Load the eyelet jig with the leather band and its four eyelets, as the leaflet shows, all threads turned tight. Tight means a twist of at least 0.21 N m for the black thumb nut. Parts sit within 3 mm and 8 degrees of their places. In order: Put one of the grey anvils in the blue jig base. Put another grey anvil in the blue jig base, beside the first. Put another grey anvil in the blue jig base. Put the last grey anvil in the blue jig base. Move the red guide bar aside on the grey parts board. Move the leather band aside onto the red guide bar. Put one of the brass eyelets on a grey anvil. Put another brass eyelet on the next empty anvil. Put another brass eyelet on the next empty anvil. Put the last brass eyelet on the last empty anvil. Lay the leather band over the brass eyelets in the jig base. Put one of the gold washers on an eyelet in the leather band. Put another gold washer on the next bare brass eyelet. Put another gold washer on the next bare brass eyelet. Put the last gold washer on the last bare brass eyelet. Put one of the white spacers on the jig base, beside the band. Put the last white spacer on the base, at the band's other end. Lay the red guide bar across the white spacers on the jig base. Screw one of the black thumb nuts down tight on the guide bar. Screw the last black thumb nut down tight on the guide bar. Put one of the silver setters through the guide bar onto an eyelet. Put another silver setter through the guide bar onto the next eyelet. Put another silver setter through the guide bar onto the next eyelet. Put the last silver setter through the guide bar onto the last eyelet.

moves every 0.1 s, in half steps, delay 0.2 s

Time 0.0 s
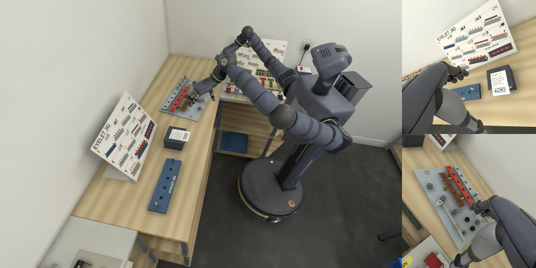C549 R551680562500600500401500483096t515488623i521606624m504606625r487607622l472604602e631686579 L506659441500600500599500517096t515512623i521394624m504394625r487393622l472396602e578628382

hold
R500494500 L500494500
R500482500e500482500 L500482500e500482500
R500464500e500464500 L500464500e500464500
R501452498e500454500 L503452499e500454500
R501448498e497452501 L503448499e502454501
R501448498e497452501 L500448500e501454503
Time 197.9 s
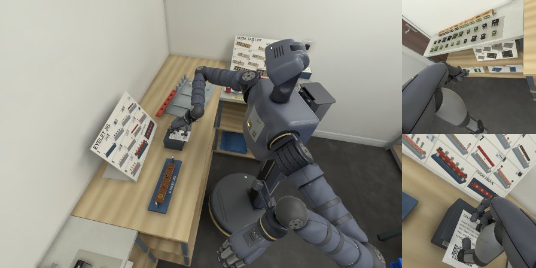C549 R475721444500600500403500524019t516523607i517571607m506543574r490540566l479539559e514667520 L531668284500600500591500542096t515512623i521394624m504394625r487393622l472396602e618663274

R524500610500514500500
R523500612500514500500
R522500611501514498500
R523498609501512498500
R524500610500512500500
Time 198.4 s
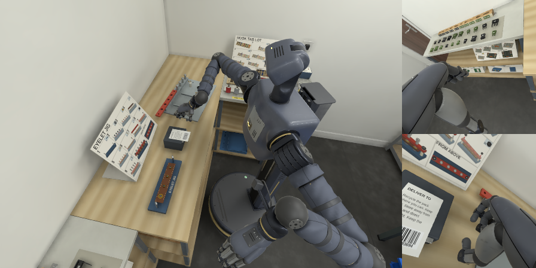C549 R481721474500600499407500537019t516523607i517571607m506543574r490540566l479539559e541654538 L531668284500600500591500542096t515512623i521394624m504394625r487393622l472396602e618663274

R523500612502514501500
R523500612502514501500e594454508
R522500611500514500500e588460501
R522498611500514500500e575458495
R523498612500514500500e562456491
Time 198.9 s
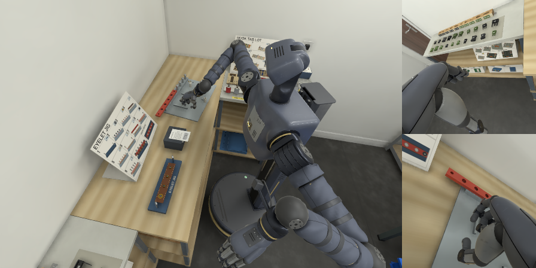C549 R487721504500600500412500548019t516523607i517571607m506543574r490540566l479539559e567640542 L531668284500600500591500542096t515512623i521394624m504394625r487393622l472396602e618663274

R524500610500514500500e557464490
R523500609500514500500
R522500611500512500500
R523504612500512500500
R521510608502512501500
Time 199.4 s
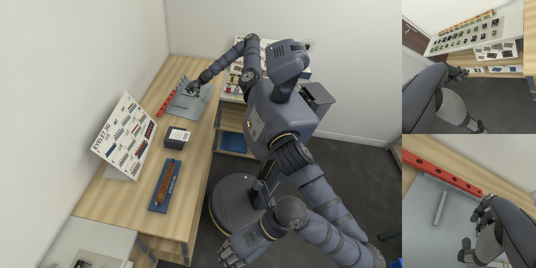C549 R493721534500600500419500559019t516523607i517571607m506543574r490540566l479539559e580630539 L531668284500600500591500542096t515512623i521394624m504394625r487393622l472396602e618663274

R520516603502510501500
R519524590500508500500
R516532573
R510538550
R505540528
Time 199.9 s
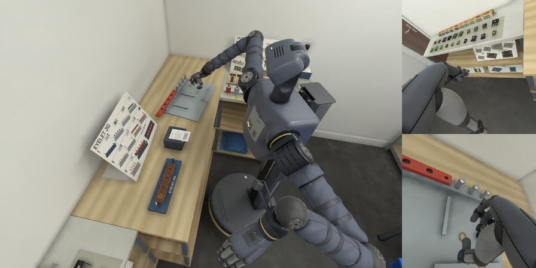C549 R499727562500600499424500565019t516523607i517571607m506543574r490540566l479539559e580628539 L531668284500600500591500542096t515512623i521394624m504394625r487393622l472396602e618663274

R501530513
R501514506
R502502501
hold
hold
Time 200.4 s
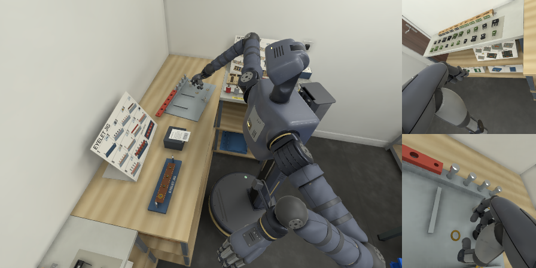C549 R500733566500600499424500565019t516523607i517571607m506543574r490540566l479539559e578631540 L531668284500600500591500542096t515512623i521394624m504394625r487393622l472396602e618663274

R500520500
R498538499
R499550497
R501550498
R500540500
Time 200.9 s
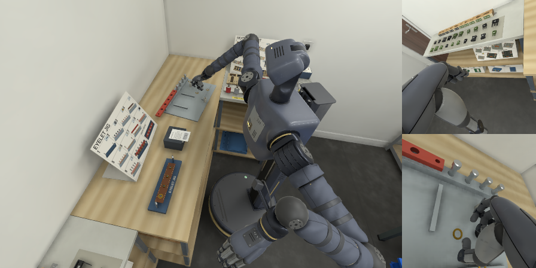C549 R500740566500600500424500565019t516523607i517571607m506543574r490540566l479539559e575636541 L531668284500600500591500542096t515512623i521394624m504394625r487393622l472396602e618663274

R500528500
hold
R500504500
Rt501500500i500500501
hold
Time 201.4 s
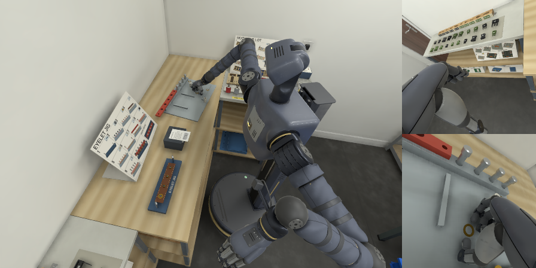C549 R500746566500600500424500565019t516523607i517571607m506543574r490540566l479539559e573640542 L531668284500600500591500542096t515512623i521394624m504394625r487393622l472396602e618663274

hold
hold
Rt500505500i500495501
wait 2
Ri500496500
Rt500501500
Rt500502500i500497500
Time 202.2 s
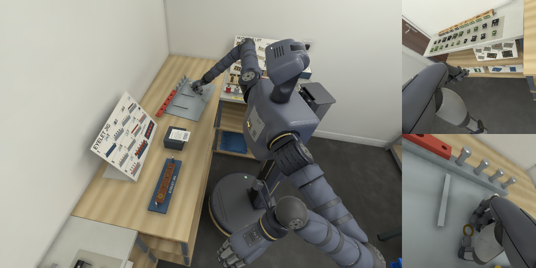C549 R500746566500600500424500565011t517528607i517565608m506543574r490540566l479539559e573640542 L531668284500600500591500542096t515512623i521394624m504394625r487393622l472396602e618663274

Ri500499500
Rt500501499i500497499m500500499r500500499l500500499
Rm500500497r500500497l500500498
Rl500500497
Rt500502499m500500497r500500497
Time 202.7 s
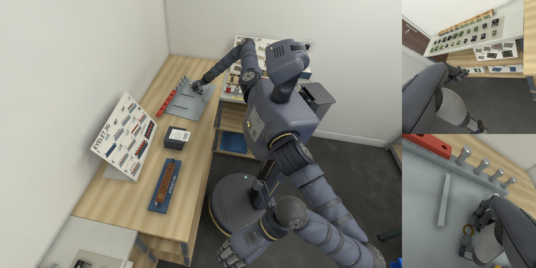C549 R500746566500600500424500565009t517529607i518563608m506543574r490540565l479539559e573640542 L531668284500600500591500542096t515512623i521394624m504394625r487393622l472396602e618663274

Rm500500497l500501498
Rr499501498
R500500500
R500498500
R500492500
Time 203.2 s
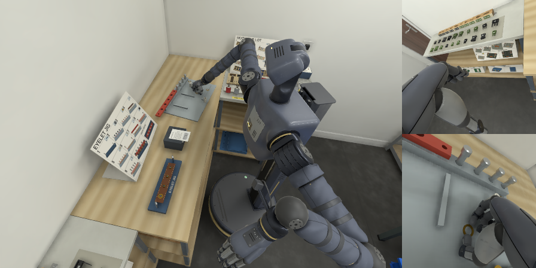C549 R500746566500600500424500565009t517529607i518563608m506544569r490541561l479540556e573640542 L531668284500600500591500542096t515512623i521394624m504394625r487393622l472396602e618663274

R500486500
R501478498
R499466497
R498452492
R497438483e527470492
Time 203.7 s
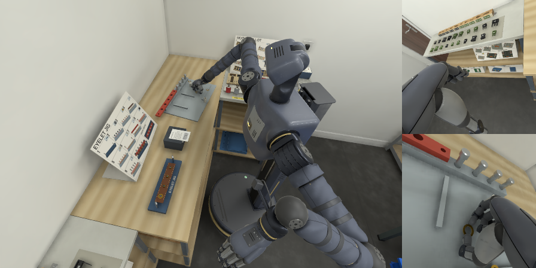C549 R500742566500600500424500565009t517529607i518563608m506544569r490541561l478540556e575637541 L531668284500600500591500542096t515512623i521394624m504394625r487393622l472396602e618663274

R493432464500498500500
R487434441500494500500
R483446418500492500500
R479460402500490500500
R478476393500488500500
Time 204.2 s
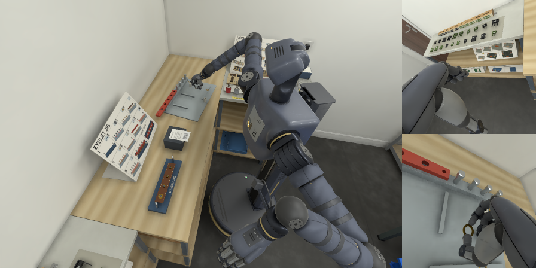C549 R497725553500600500422500563009t517529607i518563608m506544569r490541561l478540556e582629539 L531668284500600500591500542096t515512623i521394624m504394625r487393622l472396602e618663274

R477488391498486499500
R476496390498486499500
R477500388500488500500
R477502388500488500500
R477500388498486499500
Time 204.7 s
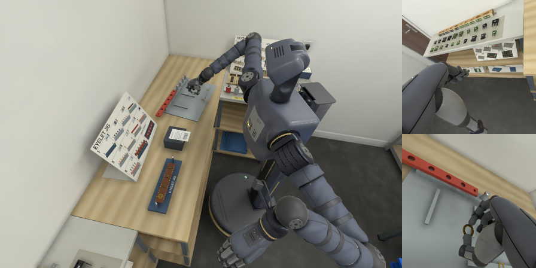C549 R491721524500600500416500554009t517529607i518563608m506543569r490541561l478540556e576633540 L531668284500600500591500542096t515512623i521394624m504394625r487393622l472396602e618663274

R476500390498486499500
R477500391500488500500
R478500389500488500500
R477500388500488500500
R477502388500486500500
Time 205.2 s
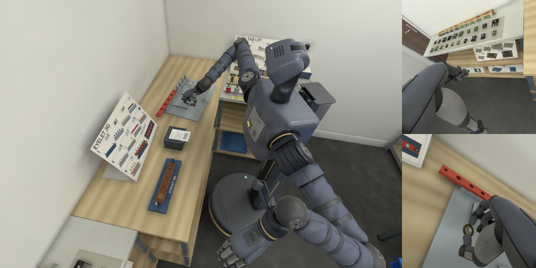C549 R486721497500600500410500544009t517529607i518563608m506543569r490541561l478540556e557644542 L531668284500600500591500542096t515512623i521394624m504394625r487393622l472396602e618663274

R477500388500486500500
R477500391498488499500e394554457
R477500391498488499500
R477500388500486500500
R477500388500486500500
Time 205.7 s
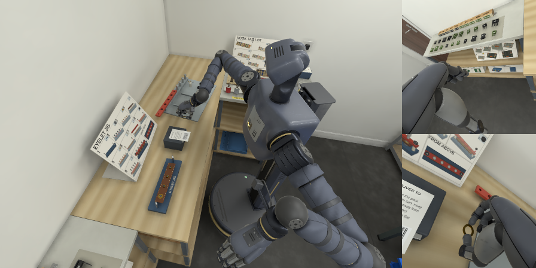C549 R480721467500600500406500534009t517529607i518563608m506543569r490541561l478540556e529660532 L531668284500600500591500542096t515512623i521394624m504394625r487393622l472396602e618663274

R478500389500488500500
R478500389499488502500e415530411
R477500388499488502500
R477500391500488500500
R478500389500486500500
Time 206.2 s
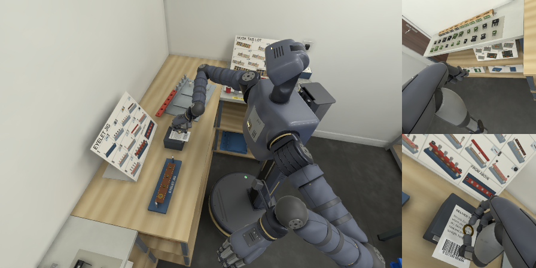C549 R474721437500600500402500522009t517529607i518563608m506543569r490541561l478540556e505670510 L531668284500600500591500542096t515512623i521394624m504394625r487393622l472396602e618663274

R478500389500486500500e449514403
R477500391499488502500e456506401
R477500391499488502500e463502401
R478500389500488500500
R478500389500486500500
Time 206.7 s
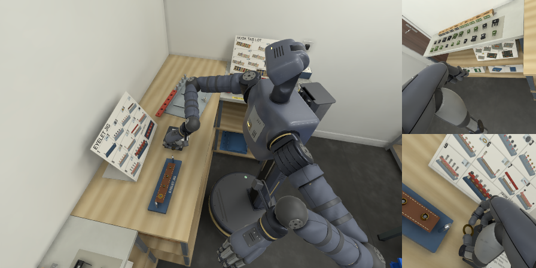C549 R467721404500600500400500509009t517529607i518563608m506544569r490541561l478540556e492673483 L531668284500600500591500542096t515512623i521394624m504394625r487393622l472396602e618663274

R477504391499488502500
R478508396497492501500
R482514408497494501500e498500417
R484520424499496502500t500501499i501496498m500500499l500500499
R487526443499498502500
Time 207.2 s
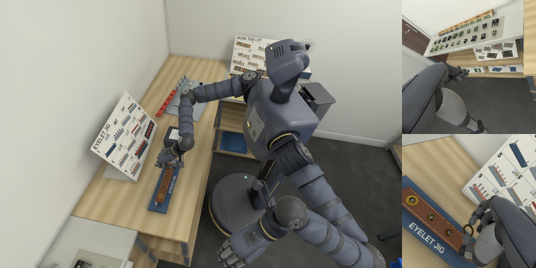C549 R462723378501600500400501501009t517529607i518563608m506543569r490541561l478540556e488674457 L531668284500600500591500542096t515512623i521394624m504394625r487393622l472396602e618663274

R493532464
R495526482
R497512493
hold
hold
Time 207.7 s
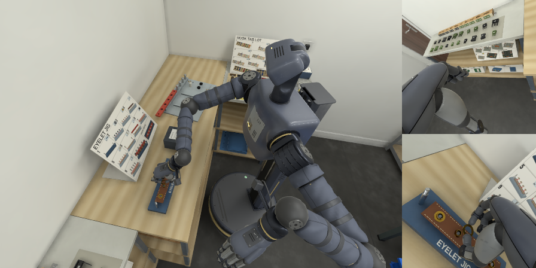C549 R459729366500600500400500499009t518529607i518563608m506543568r490541561l478540555e490677448 L531668284500600500591500542096t515512623i521394624m504394625r487393622l472396602e618663274

R501512503
R498526503
R498530503
R498528503
R501522503
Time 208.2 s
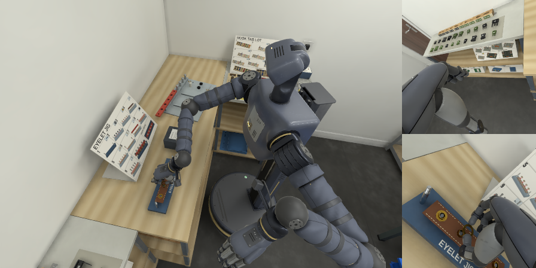C549 R459733367500600500400500499009t517529607i518563608m506543568r490541561l478540555e491679448 L531668284500600500591500542096t515512623i521394624m504394625r487393622l472396602e618663274

R502518501
hold
hold
hold
hold
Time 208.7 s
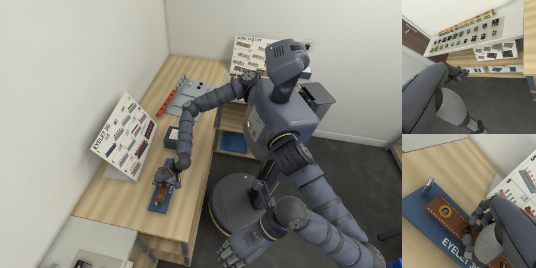C549 R459737367500600500400500499009t518529607i518563608m506543568r490541561l478540555e492681448 L531668284500600500591500542096t515512623i521394624m504394625r487393622l472396602e618663274

R498500499
R498502499
R500504500
R500506500
R500506500
R500506500
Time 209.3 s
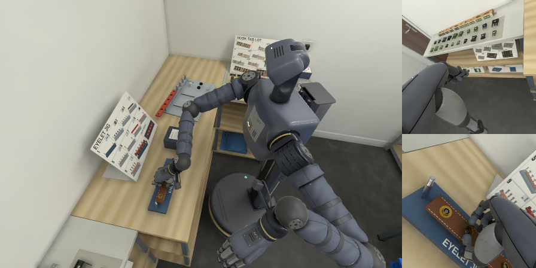C549 R459738367500600500400500499009t518529607i518563608m506543568r490541561l478540555e492681448 L531668284500600500591500542096t515512623i521394624m504394625r487393622l472396602e618663274

hold
hold
hold
Rt500501500i500498500
Rt500499500i500499500
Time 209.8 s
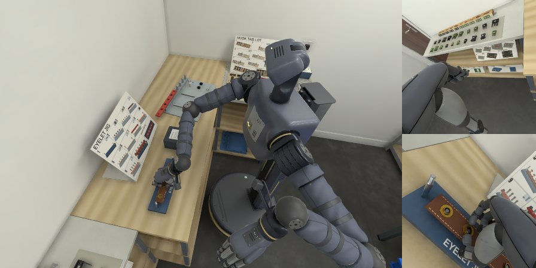C549 R459739367500600500400500499009t517529607i518563608m506543568r490541561l478540555e492682448 L531668284500600500591500542096t515512623i521394624m504394625r487393622l472396602e618663274

Rt500498500i500502500
Rt500497501i500503500
Rt499495500i499507500m500500501r500500501l500500501
Ri499506500m500500503r500500502l501499502
Rm500500505r500499503l501499503
